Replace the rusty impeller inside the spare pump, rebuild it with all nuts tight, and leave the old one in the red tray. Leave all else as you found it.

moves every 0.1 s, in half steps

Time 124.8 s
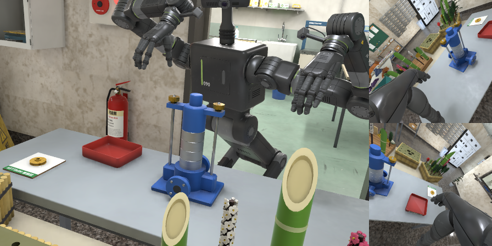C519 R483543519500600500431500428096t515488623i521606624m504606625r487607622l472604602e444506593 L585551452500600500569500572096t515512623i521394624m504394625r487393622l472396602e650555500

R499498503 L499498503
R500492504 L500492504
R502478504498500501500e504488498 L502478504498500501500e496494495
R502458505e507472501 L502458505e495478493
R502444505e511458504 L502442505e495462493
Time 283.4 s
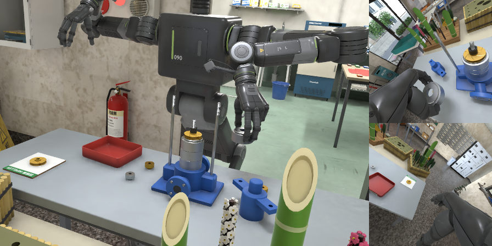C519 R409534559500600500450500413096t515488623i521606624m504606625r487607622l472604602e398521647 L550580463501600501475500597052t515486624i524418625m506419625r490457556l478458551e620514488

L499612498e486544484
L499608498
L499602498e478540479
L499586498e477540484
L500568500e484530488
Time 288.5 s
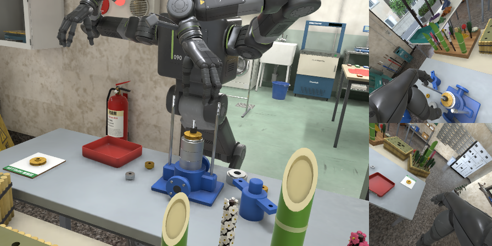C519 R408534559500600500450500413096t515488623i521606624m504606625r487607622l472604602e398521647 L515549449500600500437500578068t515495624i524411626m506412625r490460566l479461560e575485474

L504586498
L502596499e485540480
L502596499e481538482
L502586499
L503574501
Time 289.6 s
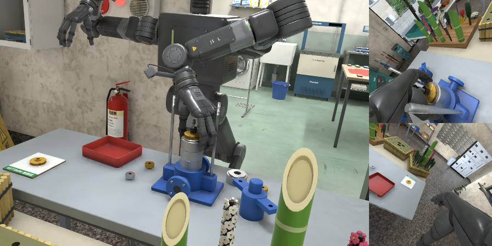C519 R408534559500600500450500413096t515488623i521606624m504606625r487607622l472604602e398521647 L515580449500600500436500577069t515496624i524411626m506411625r490460566l479461560e570499468

Lt500497500i500502500m500503500
L502500499t500492500i500508500m500508500
Lt500488500i500511500m500512500
Lt500489500i500511500m500510500
Lt500495500i500501500m500501500
Lt501487499i499504500m500503499r500500497l500500498
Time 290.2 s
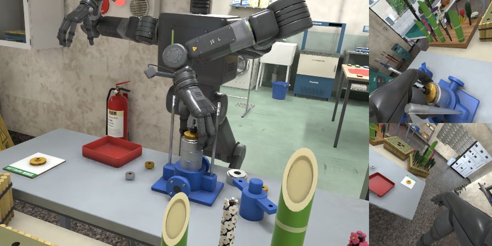C519 R408534559500600500450500413096t515488623i521606624m504606625r487607622l472604602e398521647 L515580449500600500436500577054t515489625i524419626m506420625r490460566l479461560e570499468

Lt502479497i499507499m500507498l501500497
Lt502479497i499509499m500509498r500500497
Lt502478496i499512498m500511498r500500497l501499497
Li499513498r500500497
Lm500511498l500500498
L502492499t501478496i499512499r500500497l500500498
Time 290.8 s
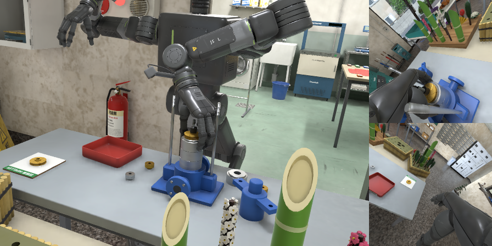C519 R408534559500600500450500413096t515488623i521606624m504606625r487607622l472604602e398521647 L515580449500600500436500577052t515487624i524419625m506420625r490460561l479460555e570499468

L500488500500502500500
L500482500500512500500
L499476498498522501500r500499498l500499498
L502460499498518501500e520472511
L503450501
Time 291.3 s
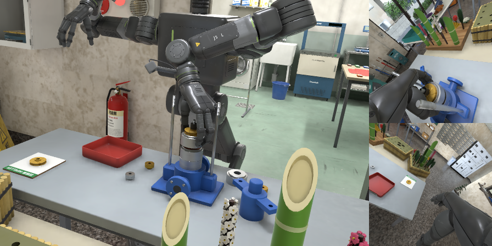C519 R408534559500600500450500413096t515488623i521606624m504606625r487607622l472604602e398521647 L515576448500600500444500583052t514487624i524419626m506420625r490459557l478459552e573496469

L503446501t502477496r499499499l500499499
L500444500
L502444499
L502442499r500498499
L502436499
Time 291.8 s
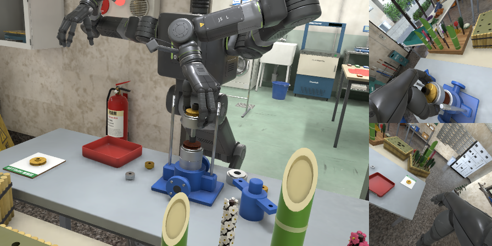C519 R408534559500600500450500413096t515488623i521606624m504606625r487607622l472604602e398521647 L515563449500600500444500583052t514487624i524419626m506420625r490458556l478458551e576490471

L502428499e512468517
L505410498e519460522
L518402496500502500500e529460526
L552420488500506500500
L587454479500510500500
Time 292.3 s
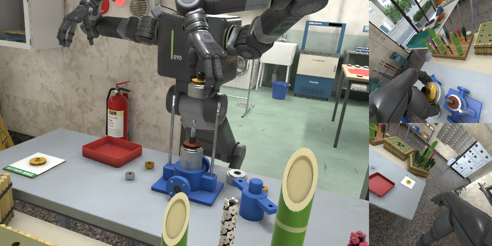C519 R408534559500600500450500413096t515488623i521606624m504606625r487607622l472604602e398521647 L518542448500600500446500584052t514487624i524419626m506420625r490457556l478458551e583482477

L612484470500510500500
L619494467500510500500
L618498470500510500500t503477496e612550540
L614500471500512500500e606556547
L614502471500512500500e599566550
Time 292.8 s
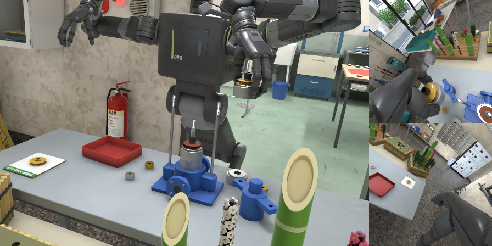C519 R409534559500600500450500413096t515488623i521606624m504606625r487607622l472604602e398521647 L546541440499600500454500589052t515487624i524419626m506420625r490457556l478458551e611493485

L612508472499512498500
L608524472499514498500
L602544473499514498500
L585570475500514500500
L566588482500514500500
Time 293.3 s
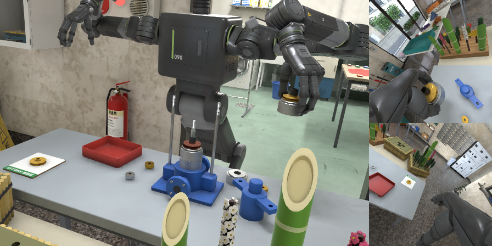C519 R409534559500600500450500413096t515488623i521606624m504606625r487607622l472604602e398521647 L572549434500600500464500593052t515487624i524419626m506420625r490457556l478458551e629515498

L543604488500514500500
L524610494499514498500
L508614499499512498500
L502616499500508500500
L497616499500504500500
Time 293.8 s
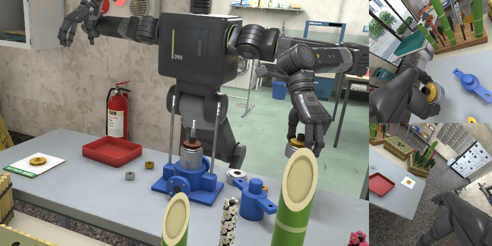C519 R409534559500600500450500413096t515488623i521606624m504606625r487607622l472604602e398521647 L578577432500600500474500597052t515487624i524419626m506420625r490457556l478458551e634525505

L497616499
L497614499
L497608499e480492470
L497586499e478498470
L498564501
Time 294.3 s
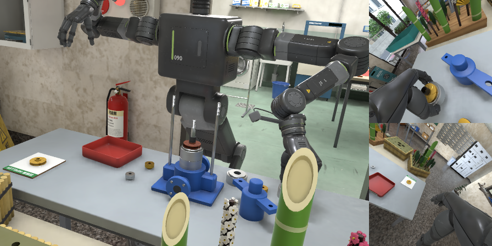C519 R409534559500600500450500413096t515488623i521606624m504606625r487607622l472604602e398522646 L578604432500600501475499597052t516487624i524419626m506420625r490457556l478458551e630523499

L499540498
L499524498
L498510501
L498502501
hold
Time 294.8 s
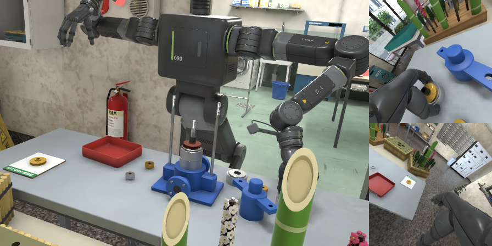C519 R409534559500600500450500413096t515488623i521606624m504606625r487607622l472604602e398522646 L578610432500600500475500597052t516487624i524419626m506420625r490457556l478458551e628522496

hold
Lt501488499i499506500m500506499
Lt500499500i500500501m500501500
Lt500501500i500499500m500499500
Lt500501500i500498500m500498500
Lt500502500i500498499m500498500
Lt500502500i500497500m500497500
Lt500506500i500495500m500494500r500502504l501502502
Lt500504500i500497500m500495500r500501503l500501503
Lr500502507l501502505
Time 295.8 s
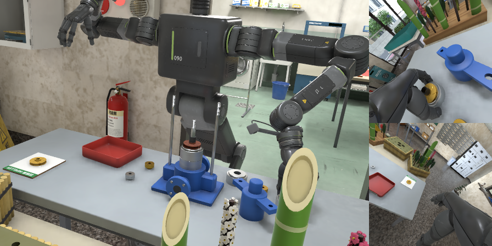C519 R409534559500600500450500413096t515488623i521606624m504606625r487607622l472604602e398522646 L578610432500600500475500597066t516494625i524413626m506413625r490458559l478459553e628522496

Li499500500r500500504l500501504
L499488498r500500504
L500470500r500500502l500500502
L500440500r500500502
L498410501r500500502l500500502
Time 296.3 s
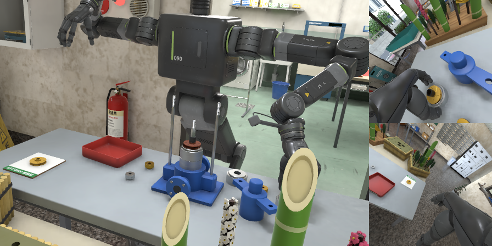C519 R409534559500600500450500413096t515488623i521606624m504606625r487607622l472604602e398522646 L578602432500600500475500597066t516494624i523413626m506413625r490459564l478460558e630523499

L497388499r500500502
L497380499r500501501
L499378498500500500500r500501501
L499378498500496500500l501501501
L497378499500492500500
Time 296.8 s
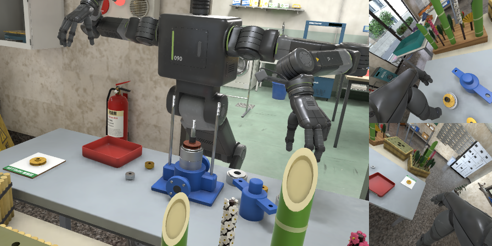C519 R409534559500600500450500413096t515488623i521606624m504606625r487607622l472604602e398522646 L579573432500600500473500596066t516494624i523413626m506413625r490460566l478461560e635525506

L491378500502488499500
L477382503502486499500t499500500
L459386507500484500500
L436404513500482500500
L414422518502482499500
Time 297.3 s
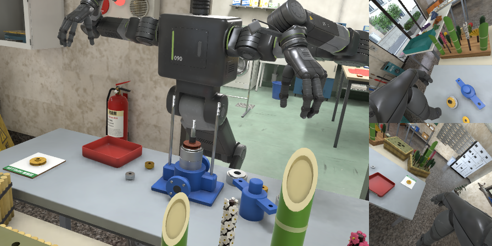C519 R409534559500600500450500413096t515488623i521606624m504606625r487607622l472604602e398522646 L572548434499600500462500593066t515494624i523413626m506413625r490460566l479461560e629517497

L397446524502482499500
L387468526500484500500
L381486528500484500500
L380494529500486500500
L380500529502486499500e390436448
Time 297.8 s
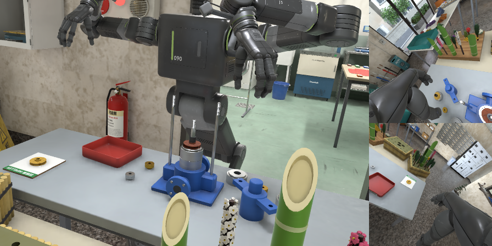C519 R409534559500600500450500413096t515488623i521606624m504606625r487607622l472604602e398522646 L542541442500600500449500586066t515494624i523413626m506413625r490460566l479461560e608502481

L380500529502488499500e383420464
L384500530500488500500e381408483
L389506527500488500500e381426489
L413516521501490502500e404460490
L448528512501494502500
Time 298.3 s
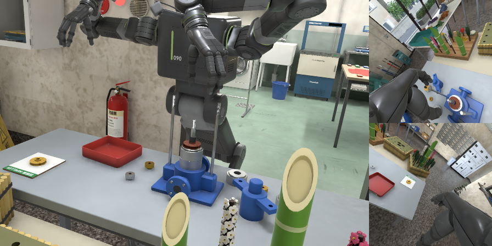C519 R408534559500600500450500413096t515488623i521606624m504606625r487607622l472604602e398522646 L516543448501600500441500581066t515494624i523413626m506413625r490460566l479461560e580485475

L480530504
hold
hold
hold
hold
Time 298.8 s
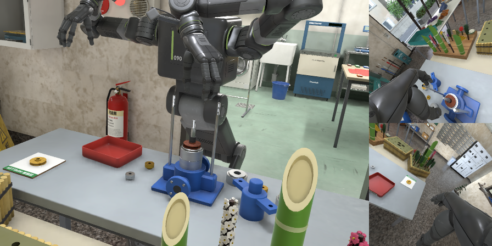C519 R408534559500600500450500413096t515488623i521606624m504606625r487607622l472604602e398522646 L514546449500600500440500580066t515494624i523413626m506413625r490460566l479461560e577486474

L502516499t500498500i500501500m500503500
L502532499t500492500i500507500m500508500
L502546499t500488500i500510500m500512500
L502548499t500489500i500511500m500512500
L502548499t500490500i500511500m500512500
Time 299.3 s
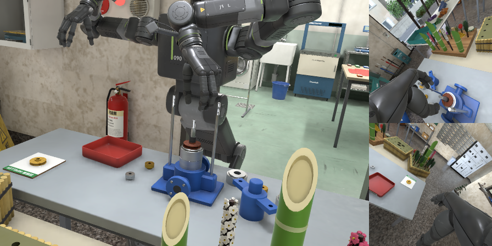C519 R408534559500600500450500413096t515488623i521606624m504606625r487607622l472604602e398522646 L514554449500600500440500580046t515484625i523422626m506424625r490460566l479461560e576490472

L502548499t500491500i500506500m500505500
L502546499t500497500i500506500m500505500e490514493
L502548499t500497500i500504500
L502546499i500503499
L502548499t501491498i500506498m500505498r500500498l500499498
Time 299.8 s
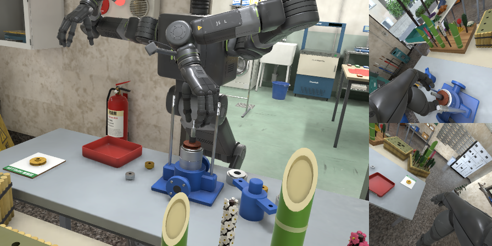C519 R408534559500600500450500413096t515488623i521606624m504606625r487607622l472604602e398522646 L515567449500600500440500580030t515476625i523432625m506432625r490460566l479461560e574494470

L502546499t500498499i500502499m500501499r499500500l500499500
L500544500t500499500i500499500m500499500r500500501
L502536499r500500501l500500501
L502528499i500498501
L502516499
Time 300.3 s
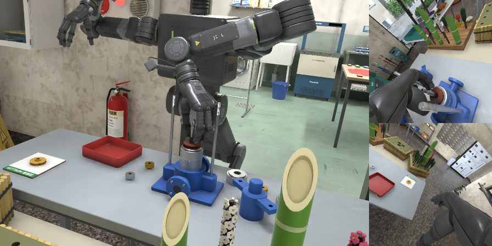C519 R408534559500600500450500413096t515488623i521606624m504606625r487607622l472604602e398522646 L515576449500600500440500580028t515474624i523431625m506432625r490460566l478461560e573499468

hold
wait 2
Lt500495500i500505500m500505500
hold
L502500499t500495500i500506500m500505500
Lt500496500i500506500m500505500
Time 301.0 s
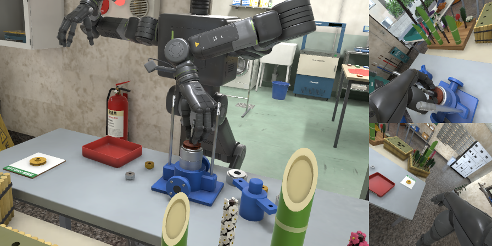C519 R408534559500600500450500413096t515488623i521606624m504606625r487607622l472604602e398522646 L514576449500600500440500580018t515470624i523436626m506436625r490460566l478461560e573500468

Lt500496500i500506500m500505500
Lt500496500i500506500m500505500
Lt500501500i500506500m500505500
Lt500499500i500502500m500501500
Lt501493498i499503498m500502499r500500499l501500499
